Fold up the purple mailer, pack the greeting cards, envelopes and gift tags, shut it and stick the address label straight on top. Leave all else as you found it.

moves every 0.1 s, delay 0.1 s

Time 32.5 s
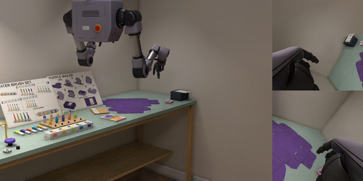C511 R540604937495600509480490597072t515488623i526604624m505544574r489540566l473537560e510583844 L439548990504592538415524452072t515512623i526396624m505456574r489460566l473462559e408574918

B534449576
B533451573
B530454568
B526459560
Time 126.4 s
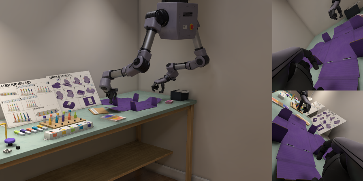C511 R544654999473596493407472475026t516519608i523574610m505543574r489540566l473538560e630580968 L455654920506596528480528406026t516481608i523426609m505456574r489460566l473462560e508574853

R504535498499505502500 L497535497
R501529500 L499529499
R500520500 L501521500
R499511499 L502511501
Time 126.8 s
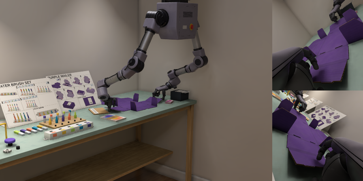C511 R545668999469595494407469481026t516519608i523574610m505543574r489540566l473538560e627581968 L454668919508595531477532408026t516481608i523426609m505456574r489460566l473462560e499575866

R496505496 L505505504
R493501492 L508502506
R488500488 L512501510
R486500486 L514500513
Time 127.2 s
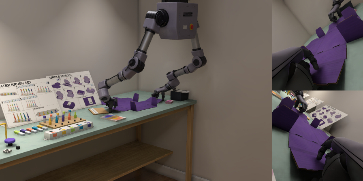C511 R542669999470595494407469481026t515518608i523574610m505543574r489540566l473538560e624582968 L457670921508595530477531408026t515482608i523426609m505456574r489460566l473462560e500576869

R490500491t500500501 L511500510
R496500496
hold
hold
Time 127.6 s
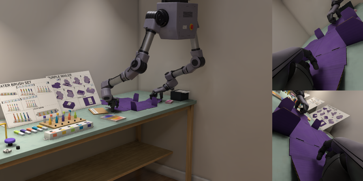C511 R539669999470595494407469481027t515518609i523574610m505543574r489540566l473538560e621582964 L460670924508595530477531408026t515482608i523426609m505456574r489460566l473462560e504578868

R497489497500499499500 L503489504498501501500
R493477493501498497500t500501500 L507476507497502501500
R490466488501496497500 L513465510498505501500
R486459484500493499500 L517459514500507500500
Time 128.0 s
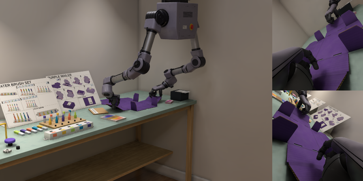C511 R537663997473596494407472478027t515518609i523574610m505543574r489540566l473538560e621582960 L462663926508596527474528407026t515482608i523426609m505456574r489460566l473462560e508578864

R483461486499492501500t501502499 L521461519502507499500
R482469489499491503500 L525469522503505499500
R484476496499490504500 L529477527503502498500
R486481501498490503500 L532483529503500498500
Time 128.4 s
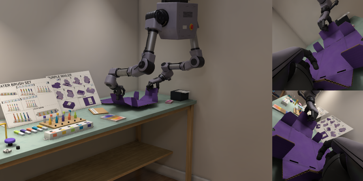C511 R530647991471595490411470466028t515517608i523574610m505543574r489541566l473538560e617581953 L472647934510595528466530411026t515482609i523426609m505456574r489460567l473462560e517578859

R489487507498490502500t502504499r500499500 L531488530503499499500
R490491508498491503500 L528491528503498499500t502498499
R493494507499492502500 L524494526503498498500r500501499
R494496504499493502500r500499499 L521496522502498499500
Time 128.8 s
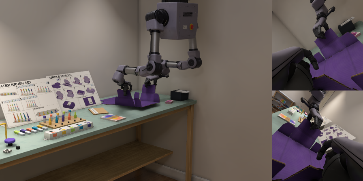C511 R526642994470594484418466454028t515517608i523574610m505543574r489540567l473538560e613583960 L485642947511594532468534411027t515483609i523426609m505456574r489459567l473462560e530581865

R494497501498495502500t501505500 L516497518502499499500t502496499r500501498
R496499500 L510499511501499499500
R502504507501503497500t501506499r500499498 L497504498497495501500
R510510516504508493500t501507499 L487510486492491502500t501495498
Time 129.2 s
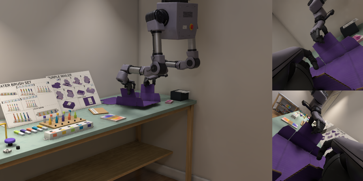C511 R524641995470594481421465450028t515516609i523574610m505543574r489540567l473538560e611584964 L490641953511594533470535411028t516484609i523426609m505456574r489460566l473462560e537583871

R514513522505511491500 L483513481490490502500t501495499
R515515524505510491500t501506499 L480515479490490502500t501495499
R519520529503506494500 L475521475494494502500
R522524535 L471524470r500500501
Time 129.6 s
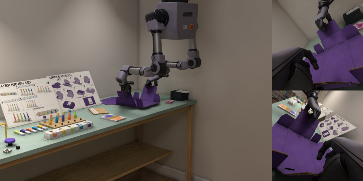C511 R530647999480598491411478459024t516521608i523574610m505543574r489539565l473538560e613583966 L482647944505598521482522404024t516480608i523426609m505456574r489460565l473462560e537582869

R518512535r500500501 L471512474t499501500
R510493529t500499500 L475494482t499503501
R498474517t499496500r500501501 L482474498
R487463508 L489463510
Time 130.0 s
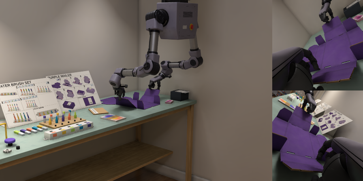C511 R537649999481598491411479460022t516523608i523574610m505543574r489539566l473538560e619583979 L471649935504598521482521404024t516480608i523426609m505456574r489460566l473462560e525580860

R488473504t499497501 L494473510
R496491501 L498491503
hold
Rt500499500
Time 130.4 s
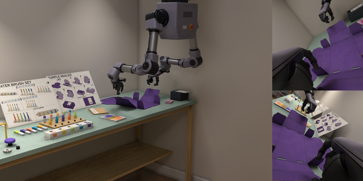C511 R533640999481598492411479460025t515519609i523574610m505543574r489540566l473538560e619583981 L469640938504598520482521404025t516481608i523426609m505456574r489460566l473462560e523579859

R499500497500500501500t500498500i500501500 L499501503t500497500i500502500
R493497482498497503500t500495501i500504501 L491507514500504498500t500494500i500505500
R486493467495493506500t500493505i500508507 L483512527499508496500
R482491461495491508500t500490510i500507509 L481512536499509496500i500505500
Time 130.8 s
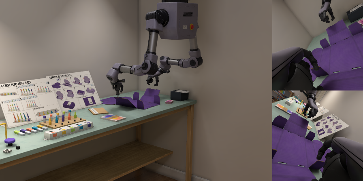C511 R532639999478597489413475458030t515516610i524577611m505543574r489540566l473538560e618583979 L466643942507598520479521405020t516477608i523429609m505456574r489460566l473462560e521580863

R483493461495491508500t500490513i501510513 L487513537499509496500i500504500
R484497459494491507500t500492510i500505509 L493513537498510495500
R484501461494490507500i500505505 L494511539498510496500t500499500
R484508463494490507500 L496510541499510496500t500500499i500502499l500500499
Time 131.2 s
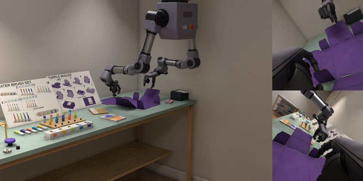C511 R523637996469593478423462449048t515503624i524588625m505543574r489540566l473538560e612584969 L462648958517597517467521408015t516475608i523434609m505456574r489460566l473462560e509582887

R486516466494491507500 L499509537499508496500t500494498i499508497m500500498r500499498l500500498
R486521467494491508500 L499505523499505498500t500499500i500500501m500500501r500499500l500500499
R488523469494491508500 Lt500496500i500502500m500500499r500500499
R489525469494491507500 L501501499t500502501i501496501m500500501r500500501l500500501
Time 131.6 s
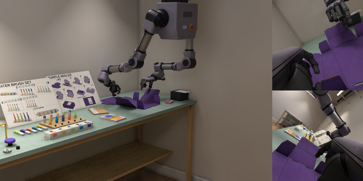C511 R516644981463586465436449442049t515503624i524590626m505543574r489540566l473538560e603584964 L461651971522596514458522412010t516472607i522437609m505456574r489459565l473462559e499576907

R489526472495492506500 L501502499
R493529484497495504500 L502508501i500497501r500500501
R498532495 L503515502
R501524501 L505518504
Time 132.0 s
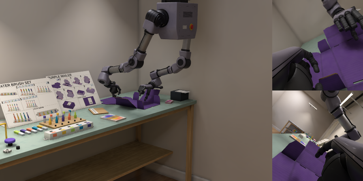C511 R513656971460580456446441440049t515503624i524590626m505543574r489540566l473538560e593584968 L462654971522597514458522412013t516473608i523434609m505456574r489460566l473462559e499576907

R501513501 L504516503
R501509500 L502511500
R501510499
Rt499495500
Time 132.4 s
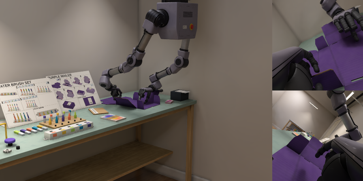C511 R513661972461581457446441440044t516508624i524590626m505543574r489540566l473538560e590584973 L463660972522596514458522412013t516473608i523434610m505456574r489460566l473462559e496574911

Rt498491500 L500500498
Rt498489500
R499506495t498487500
Rt497486500
Rt497484499
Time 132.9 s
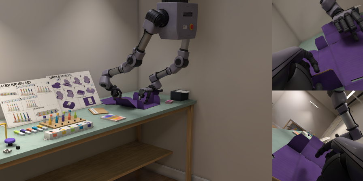C511 R513662972461582457445443439042t517511624i524590626m505543574r489540566l473538560e590584973 L463660972522597514459522412013t516473608i523434610m505456574r489460566l473462559e496574911

Rt496483499
Rt496482498 L499500498
Rt496480498 L498500497
Rt495479497
Rt495479497
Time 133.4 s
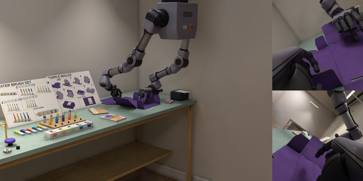C511 R513662972462582457445443439043t517509625i524590626m505543574r489540566l473538560e590584972 L463660972522597514459522412013t516473608i523434610m505456574r489460566l473462559e496574911

Rt494479497
Rt494479497
Rt494479496 Lt500496500i500504500
Rt494478496 Lt500495500i500505500
Li500505500
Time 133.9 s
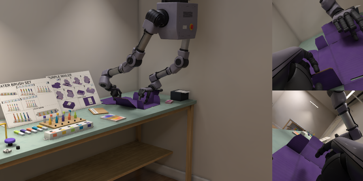C511 R513661972462582457445443439045t516507624i524590626m505543574r489540566l473538560e590584972 L463660972522597514459522412010t516471608i522436610m505456574r489460566l473462559e496574911

Rt494479496 Li500505500
Li500505500
Rt494480495 Lt500498501i500505500
Rt494482496 Lt500497501i500505500
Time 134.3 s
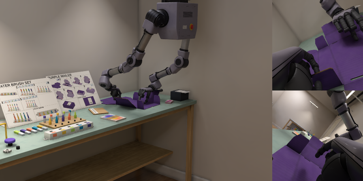C511 R513661972462582457445443440046t516507624i524590626m505543574r489540566l473538560e590584972 L463660972522597514459522412004t516468608i522443610m505456574r489460566l473462559e496574911

Rt495484497 Lt500496500i500505500
Rt495486498 Lt500496500i500505500
Lt500496500
Lt500496500
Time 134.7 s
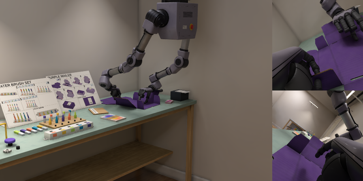C511 R513662972461582457445442440046t515507622i524590626m505543574r489540566l473538560e589584972 L463660972522597514459522412000t516464609i521448610m505456574r489460566l473462559e496574911

Rt496485498 Lt500496497i499505496
Lt502486491i499515489m500500497r500500498l500500498
L500500500t504478484i498522481r500500497
Lt505475483i498522480m500500497r500500497l500500497
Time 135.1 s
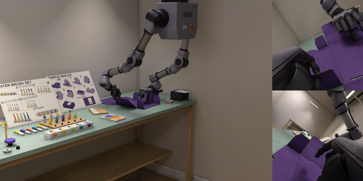C511 R513662972461582457445442440046t515507621i524590626m505543574r489540566l473538560e589584972 L463660972522597514459522412000t515463608i521450609m505456573r489460565l473462558e496574911

Rt497485499 Lt505474482i498523479m500500497r500500497
Lm500500497r500500497l500500498
Lm500500497r500500497l500500498
Lm500500497r500500497l500500498
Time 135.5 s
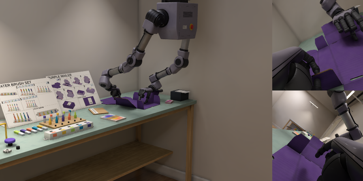C511 R513662972461582457445442440046t515506621i524590626m505543574r489540566l473538560e589584972 L463660972522597514458522412000t515462609i521450610m505456569r489460561l473462556e496574911

L501499500
L503497499501500501500m500500497r500499497l500499498
Rt497485499 L506495497503500504500
L509493494506500508500m500500497l500499498
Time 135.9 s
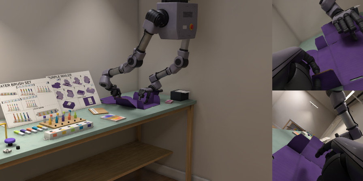C511 R513662972461582457445442440046t515506621i524590626m505543574r489540566l473538560e589584973 L464659972520597515458522412000t515462609i521450610m505456565r488459557l473462553e498575910

L512493492508500511500t506474481m500499498r500499499
Rt497485499 L514493490510500513500
L515495490511500513500r500499499l500499499
L516497489511501513500
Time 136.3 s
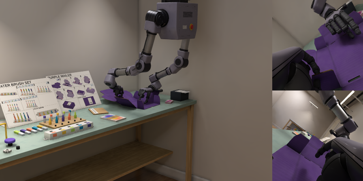C511 R513662972461582457445442440046t516506622i524590626m505543574r489540566l473538560e589584973 L467656969503596527454525415000t514462609i521450610m505455563r488458556l473461552e512582899

L517498489511501514500
L518500489512500514500
L519502489512500514500
Rt495485499 L519504488512501514500
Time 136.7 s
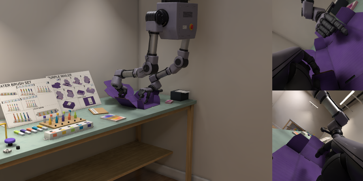C511 R513662972461582457445442440046t517506622i524590626m505543574r489540566l473538560e589584972 L472655965483589542448528420000t513462609i521450610m505455563r488457555l472460551e525584887

L520506487511501513500
L520508487509500511500
Rt494486499 L520511488506500507500
L520514489
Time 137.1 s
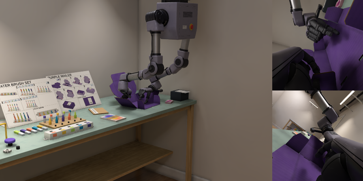C511 R513662972461582457445442440046t517506622i524590626m505543574r489540566l473538560e589584972 L478657961466577554443529423000t512462608i521450610m505455563r488457555l472460551e534584877

L516513491
L510508496
Rt493486499 Lt511475483i498524476
hold
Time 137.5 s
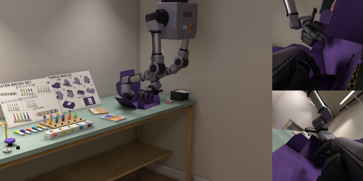C511 R513662972462582457445442440046t517506622i524590626m505543574r489540566l473538560e590584972 L482660958465576555442529424000t511461607i521450611m505455563r488457555l472460551e536583875

hold
L505508499497502501500t511479487i499521480
L505512500495502502500t511482489i499519483
Rt493486498 L504514501493502503500t510484492i499517485
R500504499t497494499i500499499 L502514503493502503500t509485493i499516486
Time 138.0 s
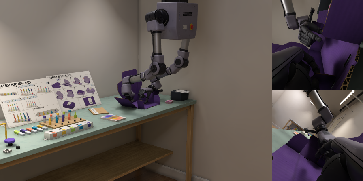C511 R513662971462582457445442440046t516507622i524590626m505543574r489540566l473538560e590584972 L483661958464577553441526423000t512462606i521450611m505455563r488457555l472460551e537583876

R500492499t500502495i500495495 L501516502493502503500t508486494i499515488
R502478500500500502500t500509487i499492490 L502518501493501503500t503486495i499513492
R511475504505501504500t501514488i499491487 L502514500495501502500
R522481509511503506500t501512492i500491489 L502513500t502486495i499512493
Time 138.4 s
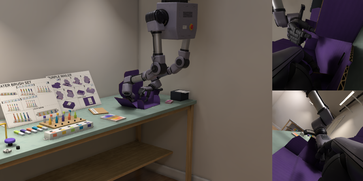C511 R513657971461581457446442439039t515510616i524584620m505543574r489540566l473538560e592584969 L483664958460579547440516422000t515464607i521450608m505454561r488457555l472460551e540584880

R527485511513504507500t500510497i499491494 Li499511493
R528486512514504508500i499491498
R529489510514504508500t500504500i500495500 Lt503486494
R532492508514504507500i499495500
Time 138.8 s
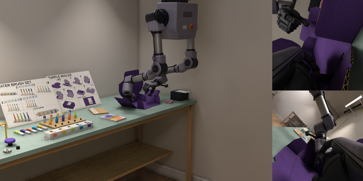C511 R522650976451583475448449432020t515524608i523572610m505543574r489540566l473538560e609583960 L483665958460579546439514422000t514464608i521451609m505454560r488457555l472460551e540584880

R531497505514504507500 Li499510493
R532502504515504507500i500497500
R533505501514504507500t500501500
R533507500514504507500t500499499i500498499l500500499
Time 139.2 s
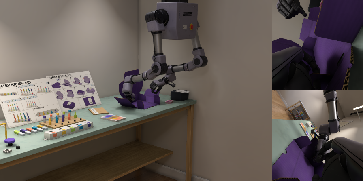C511 R535649980441581497448459425015t515525608i523567610m505543574r489540566l473538560e626579954 L483665958460579546439514422000t514464608i521451609m505454560r488457555l472460551e540584880

R533508500515504507500t501504499i500494498m500500498r500500498l500500498
R529509500514503507500t500501500i500501500m500501500r500499500l500499500
R513511501508502504500t500503499i500498499m500500499r500500499l500499500
R496514504t499499501i500503501m500500501r500500501l500500501
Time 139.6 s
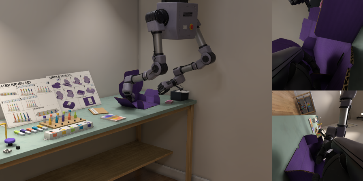C511 R548652980433573516448470420011t516527608i522563608m505544573r489540565l473538559e640573952 L483665958460579545439514422000t514464608i521451609m505454560r488457555l472460551e540584880

R486514505t500499501
R488513504500500500500
R494507502
R498502501
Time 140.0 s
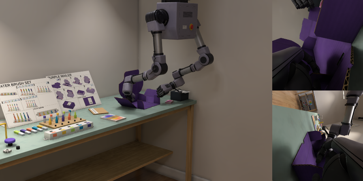C511 R545658982433571519447471420013t516527609i523566609m505544574r489540566l473538560e635576954 L483665958460579545439514422000t514464608i521451609m505454560r488457555l472460551e540584880

hold
R501500500
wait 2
R502500500
hold
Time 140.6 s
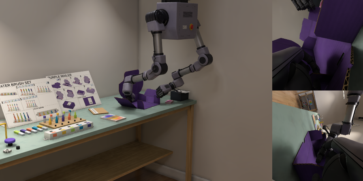C511 R544658982433572519447471420013t516527609i523566609m505544574r489540566l473538560e634576954 L483665958460579545439514422000t514464608i521451609m505454560r488457555l472460551e540584880

R502500501
hold
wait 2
Rt500504500i500497500
Rt500506500i500495500
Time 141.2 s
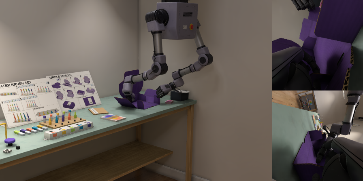C511 R544658982433572519447471420013t516527609i523566609m505544574r489540566l473538560e634576954 L483665958460579545439514422000t514464608i521451609m505454560r488457555l472460551e540584880

hold
Ri500495500
Ri500495500
Rt500501500i500495500
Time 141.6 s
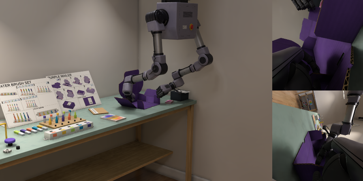C511 R544658982433572519447471420005t516532609i522561609m505544574r489540566l473538560e634576954 L483665958460579545439514422000t514464608i521451609m505454560r488457555l472460551e540584880

Rt500503500i500495500
Rt500504500i500495500
Rt500504500i500495500
Rt500504500i500496500
